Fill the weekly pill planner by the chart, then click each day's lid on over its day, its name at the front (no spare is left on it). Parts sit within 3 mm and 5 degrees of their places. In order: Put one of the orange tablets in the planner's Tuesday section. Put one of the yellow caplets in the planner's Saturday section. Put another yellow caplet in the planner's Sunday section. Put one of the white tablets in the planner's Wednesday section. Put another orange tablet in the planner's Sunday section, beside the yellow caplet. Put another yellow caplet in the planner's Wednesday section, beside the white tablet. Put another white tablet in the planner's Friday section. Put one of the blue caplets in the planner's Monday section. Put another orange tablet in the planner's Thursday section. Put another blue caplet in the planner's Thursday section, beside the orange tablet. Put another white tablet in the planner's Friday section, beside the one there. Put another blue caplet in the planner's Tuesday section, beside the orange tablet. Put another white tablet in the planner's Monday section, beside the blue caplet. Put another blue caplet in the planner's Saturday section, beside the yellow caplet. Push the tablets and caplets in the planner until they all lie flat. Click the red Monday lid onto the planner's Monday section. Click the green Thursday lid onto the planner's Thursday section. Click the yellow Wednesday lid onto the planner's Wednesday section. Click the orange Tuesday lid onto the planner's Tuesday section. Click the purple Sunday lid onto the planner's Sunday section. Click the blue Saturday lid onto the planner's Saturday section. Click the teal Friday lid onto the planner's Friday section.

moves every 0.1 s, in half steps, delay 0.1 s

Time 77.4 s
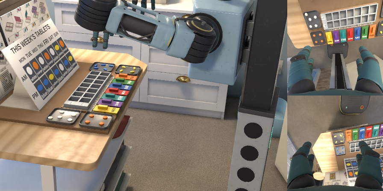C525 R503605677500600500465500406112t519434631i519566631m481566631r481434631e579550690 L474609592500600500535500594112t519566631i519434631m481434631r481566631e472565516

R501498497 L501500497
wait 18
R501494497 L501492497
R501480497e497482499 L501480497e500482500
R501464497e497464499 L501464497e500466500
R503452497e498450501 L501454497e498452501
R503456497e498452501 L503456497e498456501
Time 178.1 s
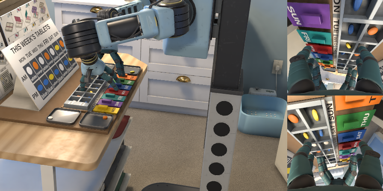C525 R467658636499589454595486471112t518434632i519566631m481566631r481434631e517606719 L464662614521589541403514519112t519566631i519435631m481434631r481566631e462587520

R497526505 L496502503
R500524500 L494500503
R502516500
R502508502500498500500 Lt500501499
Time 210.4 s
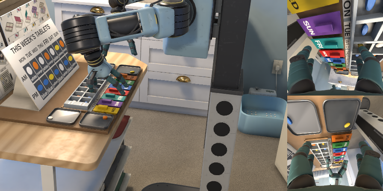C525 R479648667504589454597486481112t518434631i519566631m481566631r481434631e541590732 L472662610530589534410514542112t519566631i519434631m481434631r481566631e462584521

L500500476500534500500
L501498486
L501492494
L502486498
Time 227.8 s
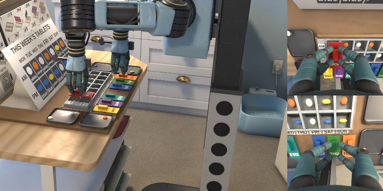C525 R482659644500600500520500598015t518484630i519515629m481516630r481485630e508602716 L446658594500600501520499598008t519513631i519488631m481489631r481513630e460571526

Ri500503501
Rt500499500
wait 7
L502498502
hold
hold
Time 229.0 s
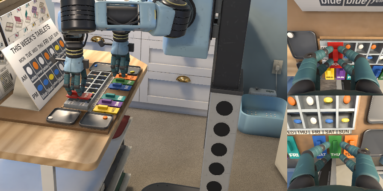C525 R482660643500600500520500598022t518481631i519519631m481519631r481481631e508603715 L445659593500600500520500598009t519513631i519488631m481489631r481513630e460572525

hold
R504510499500498500500 L502504500
R504522499 L504510499500502502500
R504530499 L504514499
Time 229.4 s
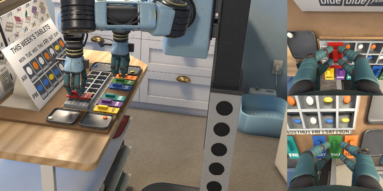C525 R482661643500600500520500598022t518481631i519519631m481519631r481481631e508603715 L445659593500600500520500598009t519513631i519488631m481489631r481513630e460572526

R502530500 L504516499
R502524502 L502518498
R502518500 L502518498
L502520500
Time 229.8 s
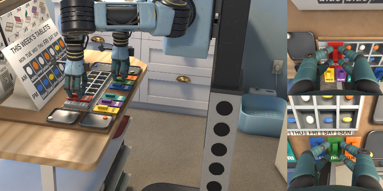C525 R482665643500600500519500598022t518481631i519519631m481519631r481481631e509604714 L445662593499600500521500598009t519513631i519488631m481489631r481513630e460573526

R502506500 L502520500
L502518500t499491497m501513494r501487495
Lt499490496i501517492m501515493r501485493
L502508500500500498500t499489495i501518491m501517492r501483492
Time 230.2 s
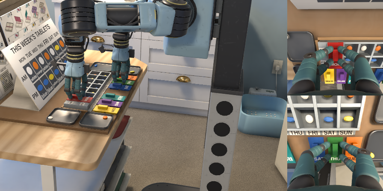C525 R482666643500600500519500598022t518481631i519519631m481519631r481481631e509605714 L445663593499600500521500598008t518513631i519488631m481489630r481513630e459574526

L502500500t500488495i500519491m500518491
L502496500
L502490500
hold
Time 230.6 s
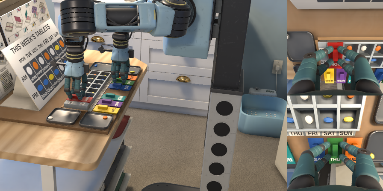C525 R482667643500600500519500598022t518481631i519519631m481519631r481481631e509605714 L445663593500600500521500598008t519513630i519488631m481489630r481513630e459574526

Lt500490496i500516493m500515493r500486494
Lt500492497i500513495m500512495r500489496
hold
Lr500488495
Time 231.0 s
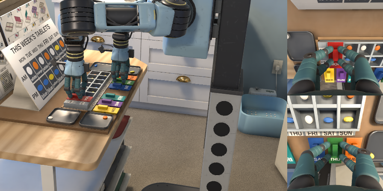C525 R482666643500600500519500598022t518481631i519519631m481519631r481481631e509605714 L445662593500600500521500598009t519513631i519488631m481489630r481514630e459573526

hold
Rt500505500i500496500m500496500r500505500 Lt500494498i500510496m500510496r500491497
R502500500 L502502500t500498499i500504499m500503499r500497499
Rt500505500i500496500m500496500r500505500 L502506500t500501500i500499500m500499500r500501500
Rt500505500i500496500m500496500r500505500 L502506500t500503500i500497500m500497500r500503500
Rt500505500i500496500m500496500r500505500 L502504500t500504500i500496500m500496500r500504500
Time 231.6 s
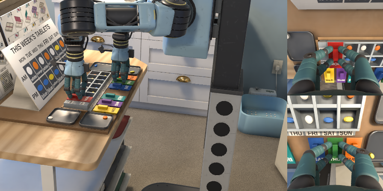C525 R482666643500600500519500598013t518486631i519515631m481515631r481485631e509605714 L445662593500600500521500598011t519514631i519487631m481488631r481515631e459574526

Rt500499500i500501500m500501500r500503500
Rt500504498i500493497m500493497r500507497 L502500500i500496500m500496500r500501500
Rt500509496i500485494m500486494r500514494 L502496500
Rt500513494i500480491m500480491r500519490 L502492500i500496500
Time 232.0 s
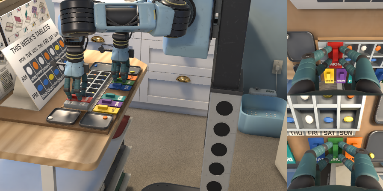C525 R482666643500600500519500598011t518487631i519515631m481514631r481488631e509605714 L445663593500600500521500598018t519518631i519484631m481484631r481518631e459574526

R502488500r500518491 L502480500i500498500
R500472498i500482492m500482492 L506470497m500499500r500501500
R493448493t500507497i500488495m500488495r500511495 L521458490t500501500m500499500
R479432486 L541452480500498500500
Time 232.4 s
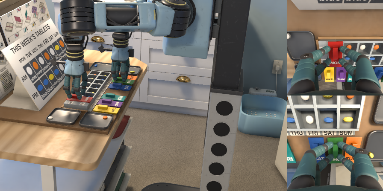C525 R482665643500600500519500598008t519489630i519513630m481513630r481489631e509605715 L445661593500600500521500598021t519518631i519481631m481482631r481518631e460573525

R454436470 L577462466500494500500
R424452453t500508497i500487495m500487495r500513495 L607478450500492500500e530482442
R394472434i500488495m500488495r500512495 L618500444500492500500
R376486421 L611518449
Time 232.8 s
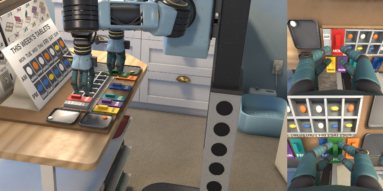C525 R476656640500600500519500598009t519488630i519513630m481513630r481489631e503602711 L454655589499600500519500598022t519519631i519481631m481481631r481519631e463570519

R376500423t500509496i500486494m500486494r500514493 L583530463500496498500
R392512430t500510496i500484493m500484493r500516493 L553534478
R422522451t500511495i500482492m500483492r500518491 L526526489
R454528472r500517492
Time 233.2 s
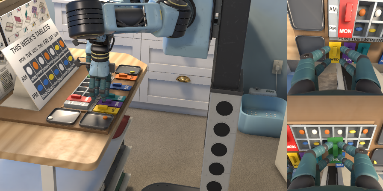C525 R457655628501600500519499598009t519488630i519513630m481513630r481489631e492601696 L468658582499600501516500599022t519519631i519481631m481481631r481519631e466571513

R477522488
Rm500483492 L504500501
Rt500509496i500485493m500486493r500514493
Rt500507497i500488495m500488495r500511495
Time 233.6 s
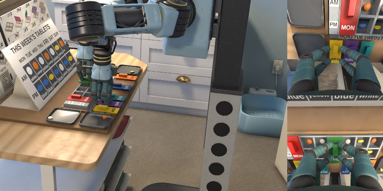C525 R451659624501600500519500598008t519489630i519513630m481512630r481489631e489602690 L469660582500600500516500599022t519519631i519481631m481481631r481519631e466572513

hold
R502500502500500502500r500512495
hold
hold
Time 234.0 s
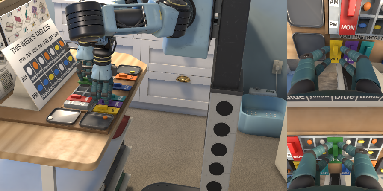C525 R451659624500600500519500598009t519488630i519513630m481512630r481488631e489602690 L469660582500600500516500599022t519519631i519481631m481481631r481519631e466572513

R504504499 L503510504500504500500
R504510499 L505522503500508500500
R504514499 L505530503
R502514500 L504530501
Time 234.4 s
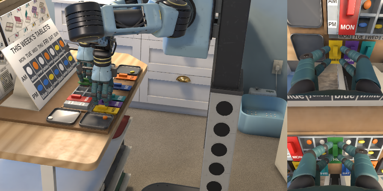C525 R451660624499600500519500598009t519488630i519513630m481512630r481488631e489602690 L470662582500600500518500598022t519519631i519481631m481481631r481519631e466573513

R502516502 L502524502
R502518502 L502518502
R502520502 L502510502
R502520500
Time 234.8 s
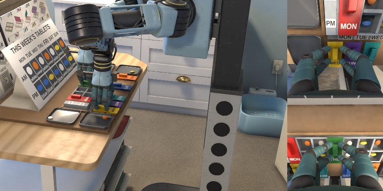C525 R451663624500600500519500598009t519488630i519513630m481512630r481489631e490603690 L470666582500600500519500598022t519519631i519481631m481481631r481519631e465575515

Rt500509497i500485494m500487495r500514494
Rt499510497i500484493m500485494r500515493
R500508502t499511496i500482492m500483492r500517492
R500500502t500511495
R502494502r500517492
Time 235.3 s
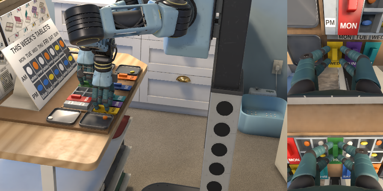C525 R451663624499600500519500598008t518489630i519513630m481512630r481489630e490604690 L470666582500600500519500598022t519519631i519481631m481481631r481519631e464575515

R502490502
hold
Rt500509496i500485493m500486494r500515493
Rt500511496i500483493m500484493r500517492
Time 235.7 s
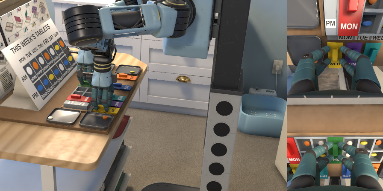C525 R451663624500600500519500598008t519489630i519513630m481512630r481489630e490603690 L470666582500600500519500598022t519519631i519481631m481481631r481519631e465575515

R502494500t500511495i500482492m500483492
hold
hold
hold
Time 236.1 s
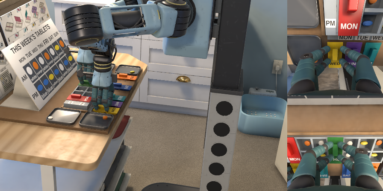C525 R451662624499600500519500598008t519488630i519513630m481512630r481489630e490603690 L470666582500600500519500598022t519519631i519481631m481481631r481519631e465575515

R502498502
R502496502
R502494502
R502488502
R502484502
R502482502
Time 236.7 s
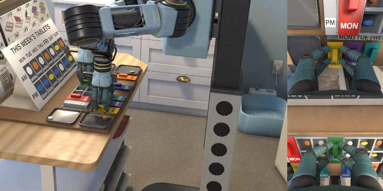C525 R451661624499600500519500598008t519489630i519513630m481512630r481489630e490603690 L470666582500600500519500598022t519519631i519481631m481481631r481519631e465575515

R502484500
R502486500
R502490500
hold
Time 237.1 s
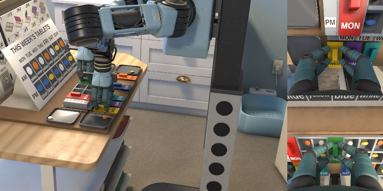C525 R451659624499600500519500598008t519488630i519513630m481512630r481489630e489602690 L470666582500600500519500598022t519519631i519481631m481481631r481519631e465575515

hold
hold
hold
R504498501
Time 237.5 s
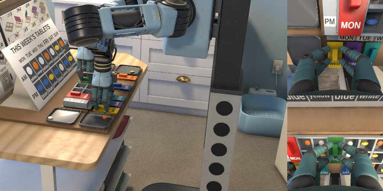C525 R451659624499600500519500598008t519489630i519513630m481512630r481489630e489602690 L470666582500600500519500598022t519519631i519481631m481481631r481519631e465575515

R508500499498498498500t499511495r501518491
R512504498498496498500
R512506498
R508508501
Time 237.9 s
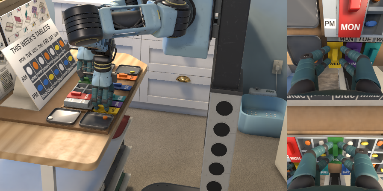C525 R452659624500600500518500598008t519488630i519513630m481512630r481489630e489602691 L470666582500600500519500598022t519519631i519481631m481481631r481519631e465575515

R504510501
R502512502
R502516502
R502518500
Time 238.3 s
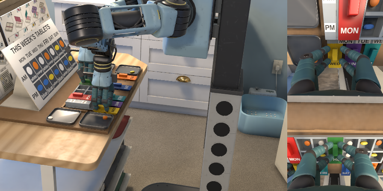C525 R452661624500600500517500598008t519489630i519513630m481512630r481489630e490603691 L470666582500600500519500598022t519519631i519481631m481481631r481519631e465575515

R502518500
R504518499
R504518501
Lm500499500
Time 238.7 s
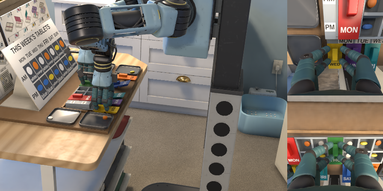C525 R452662624501600499518501598008t519489630i519513630m481512630r481490629e490603690 L470666582500600500519500598022t519519631i519481631m481482631r481519631e465575515

R504510501
R504502501
R504498501 Lm500499501
R504494501 Lm500499501
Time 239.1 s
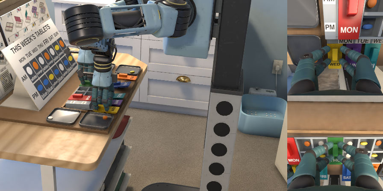C525 R452662624501600499517501598008t519489630i519513630m481512629r481490629e490603690 L470666582500600500519500598022t519519631i519481631m481481631r481519631e464575515

R504492501
hold
hold
hold
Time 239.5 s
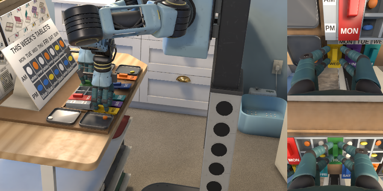C525 R453662624501600499517500598008t519489630i519513630m481512629r481489630e490603691 L470666582500600500519500598022t519519631i519481631m481480632r481519631e465575515

hold
Lm500501499
hold
R500498500
R500496500
R498496500500502500500
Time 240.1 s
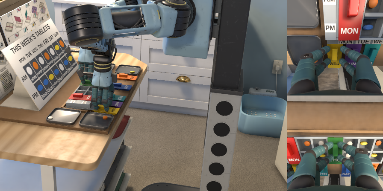C525 R452661624500600500517500598008t519489630i519513630m481512630r481489630e490603691 L470666582500600500519500598022t519519631i519481631m481481631r481519631e465575515

R496496501
R496500501
R498504502500502502500
R500506502
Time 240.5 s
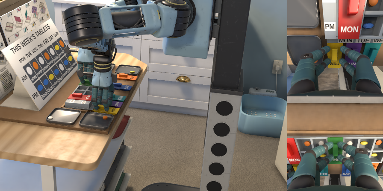C525 R452661624501600500518500598008t518489630i519513630m481512630r481489630e490603690 L470666582500600500519500598022t519519631i519481631m481481631r481519631e465575515

R502506502
R502504500
R502504500
hold
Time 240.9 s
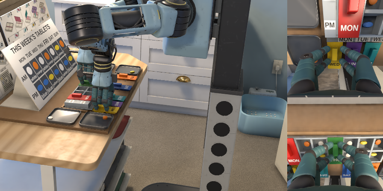C525 R451662624500600500519500598008t518489630i519513630m481512630r481490630e490603690 L470666582500600500519500598022t519519631i519481631m481481631r481519631e465575515

hold
R502498502 Lm500499501
R502494502
R502492502500502500500
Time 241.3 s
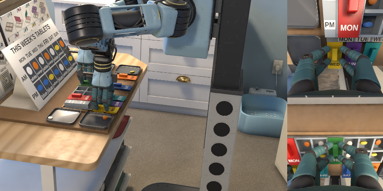C525 R451662624500600500519500598008t518489630i519513630m481512630r481490630e490603690 L470666582500600500519500598022t519519631i519481631m481481631r481519631e465575515

R500494500500504500500
hold
hold
R502500502
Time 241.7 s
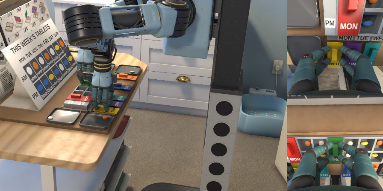C525 R451662624500600500520500598008t518489630i519513630m481512630r481489630e489603690 L470666582500600500519500598022t519519631i519481631m481480632r481519631e465575515

R502502502
R502504502
R502504502
hold
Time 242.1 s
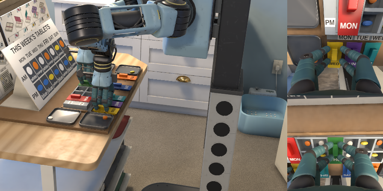C525 R451662624500600500521500598008t518489630i519513630m481512630r481489630e490603690 L470666582500600500519500598022t519519631i519481631m481480632r481519631e465575515

hold
R502500500
hold
hold
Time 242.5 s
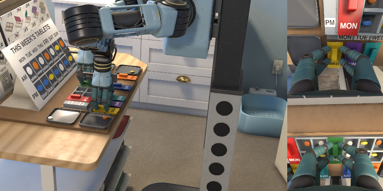C525 R451663624500600500521500598008t518489630i519513630m481512630r481489630e490603690 L470666582500600500519500598022t519519631i519481631m481480632r481519631e465575515

hold
R502500502t500505498i500491497m500491496r500509496 Lt500495500i500505500m500506499r500496500
Rt500499500i500499500m500499500r500499500 L502502500
R502502502t500498500i500502500m500502500r500498500 Li500505500m500506500r500496500
Rt500496500i500504500m500504500r500496500 Lt500495500i500505500m500505500r500496500
